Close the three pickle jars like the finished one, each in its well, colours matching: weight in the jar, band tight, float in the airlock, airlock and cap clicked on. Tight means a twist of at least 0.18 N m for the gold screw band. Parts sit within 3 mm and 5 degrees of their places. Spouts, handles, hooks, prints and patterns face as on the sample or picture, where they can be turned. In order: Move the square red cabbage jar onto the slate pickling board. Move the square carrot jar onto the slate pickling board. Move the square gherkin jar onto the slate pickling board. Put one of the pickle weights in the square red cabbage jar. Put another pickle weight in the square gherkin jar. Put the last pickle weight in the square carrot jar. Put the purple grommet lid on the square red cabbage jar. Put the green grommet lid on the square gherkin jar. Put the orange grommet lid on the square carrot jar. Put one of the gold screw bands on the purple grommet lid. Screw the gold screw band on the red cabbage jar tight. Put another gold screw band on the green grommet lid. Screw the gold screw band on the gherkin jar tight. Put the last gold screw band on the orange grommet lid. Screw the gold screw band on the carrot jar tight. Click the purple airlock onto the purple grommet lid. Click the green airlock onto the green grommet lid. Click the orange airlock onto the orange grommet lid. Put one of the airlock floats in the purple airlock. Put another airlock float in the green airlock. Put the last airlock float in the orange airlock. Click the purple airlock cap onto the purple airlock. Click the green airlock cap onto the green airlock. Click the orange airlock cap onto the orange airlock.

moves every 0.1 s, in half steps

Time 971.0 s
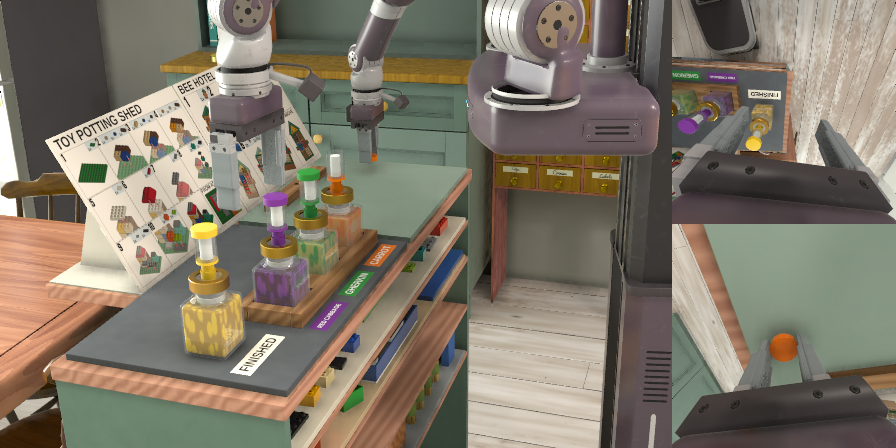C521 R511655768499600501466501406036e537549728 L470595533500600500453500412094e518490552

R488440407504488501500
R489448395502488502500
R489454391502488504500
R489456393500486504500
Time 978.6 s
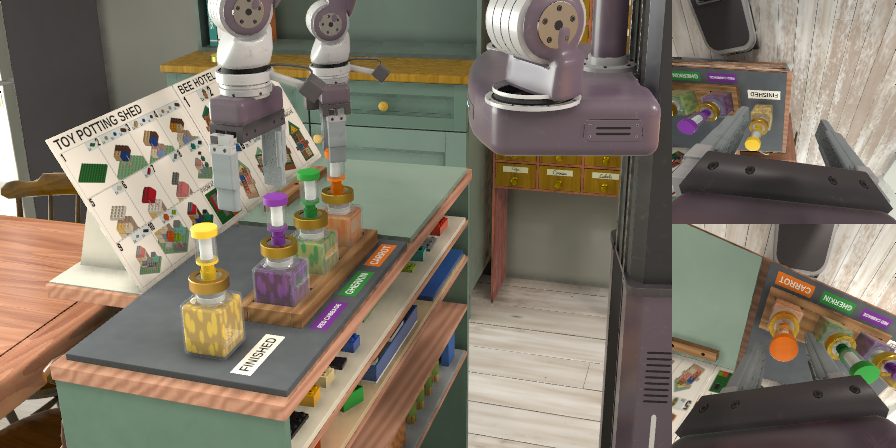C521 R493617649500600500518500402056e528500655 L470595532500600500453500412094e518490552

hold
R502496502
R504482501
R508466503
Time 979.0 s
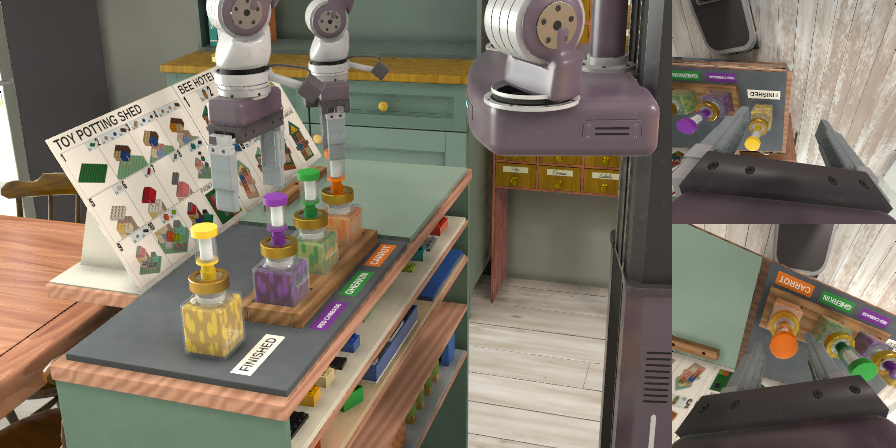C521 R493615649500600500518500402056e529499655 L470596532500600500453500412094e518490552

R535450510
R568442516
R591446521
R602454524500500500500
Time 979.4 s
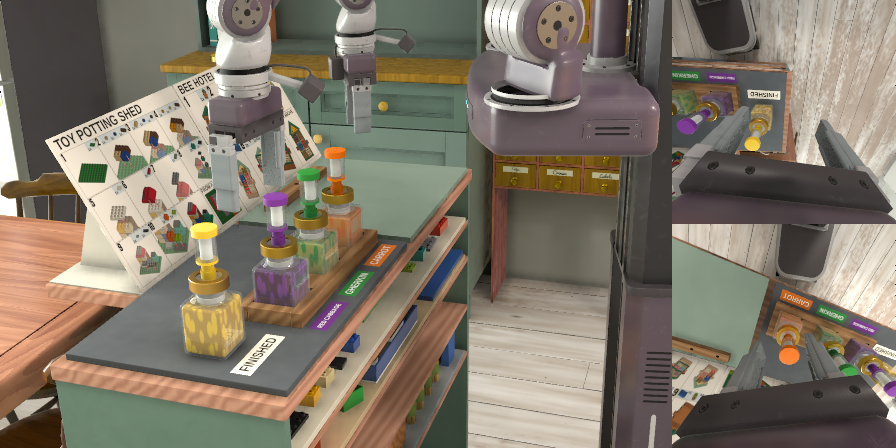C521 R507604652499600500518500402056e541489657 L470595532500600500453500412094e518490552

R593464523
R575470519e558466513 Le498502500
R546482512e531480506
Re510494503
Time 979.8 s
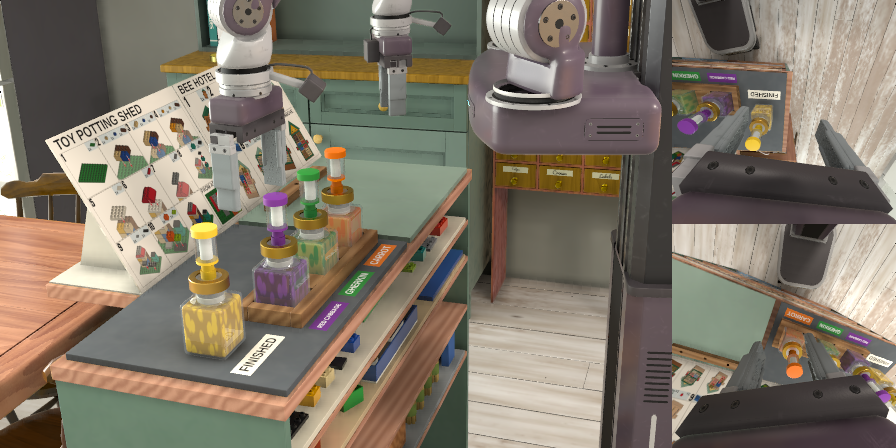C521 R520599655499600500518500402056e554482660 L470595532500600500453500412094e518490552

hold
hold
hold
hold
hold
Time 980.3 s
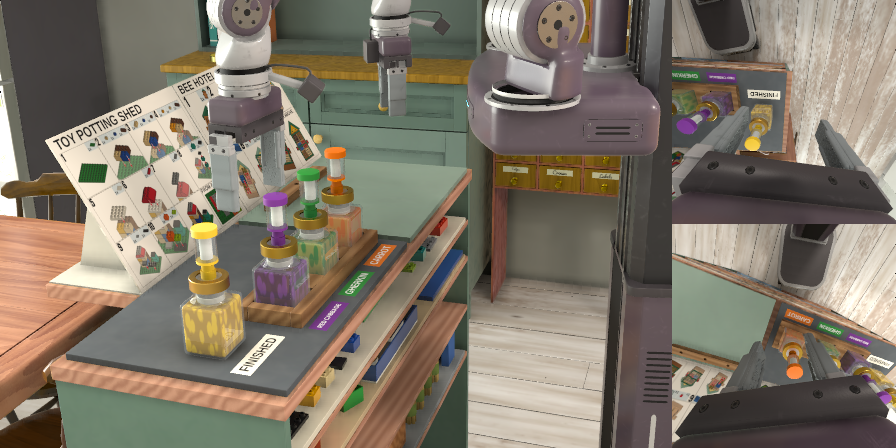C521 R520599655500600500518500402056e554482660 L470596532500600500453500412094e518490552

hold
hold
hold
hold
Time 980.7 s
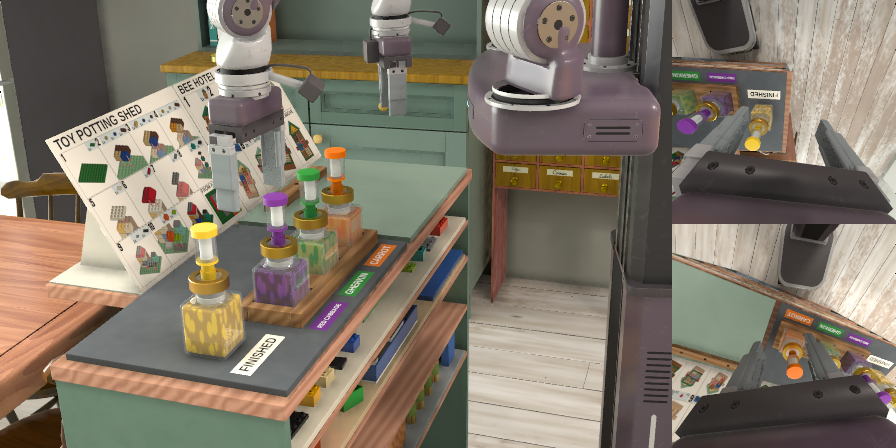C521 R520599655500600500518500402056e554482660 L470596532500600500453500412094e518490552

hold
hold
hold
